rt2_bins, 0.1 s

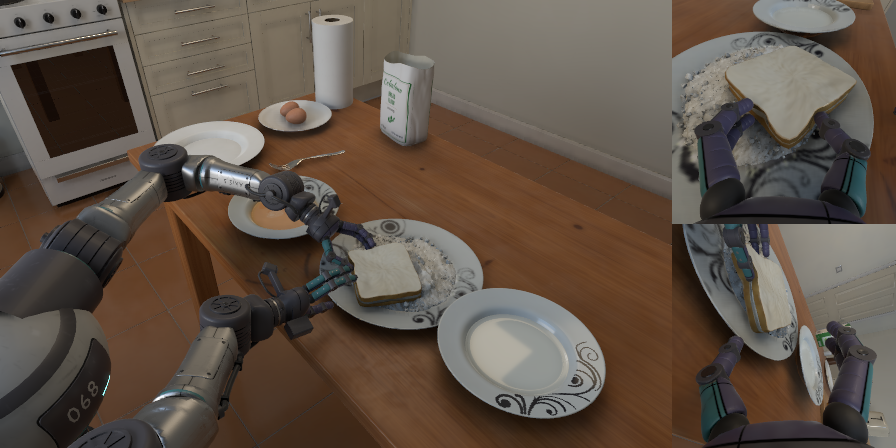R 381 203 75, 70 67 -23, 40 -10 91, 69, tips 0 -41 96, 8 40 97, -8 40 97. L 403 320 44, 81 -39 -44, -46 -89 -4, 50, tips 0 31 96, 8 -30 97, -8 -30 97. Camera 451 -275 559, -11 79 -60, 99 13 -2

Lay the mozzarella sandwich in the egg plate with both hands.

0 129 128 128 136 139 130 41 128 128 128 128 128 128 128 128 128 128 128 128 128 128 128 102 128 128 128 128 128 128 128 128 128
